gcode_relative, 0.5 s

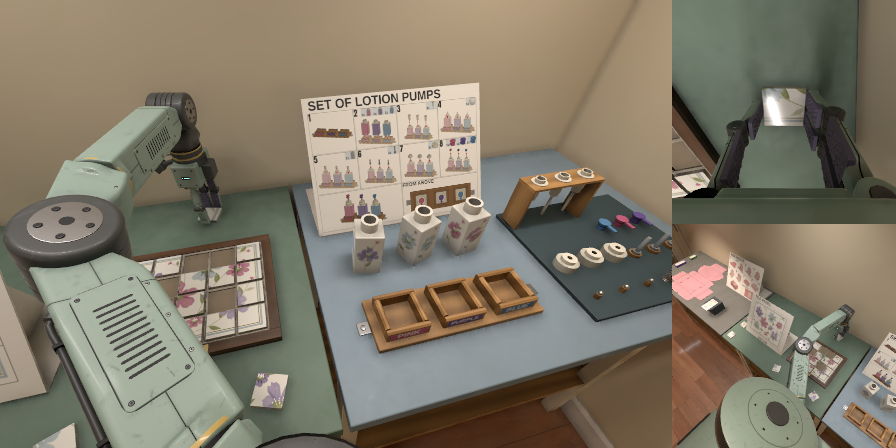R 879 152 23, 0 0 -100, 97 -23 0, 48. Base. Camera 237 -19 513, 72 -17 -68, -23 -97 0

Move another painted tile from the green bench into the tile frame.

G91 G1 X-33.2 Y7.3 Z25.7 A0.1 B0.1 C-7.8 S44.1
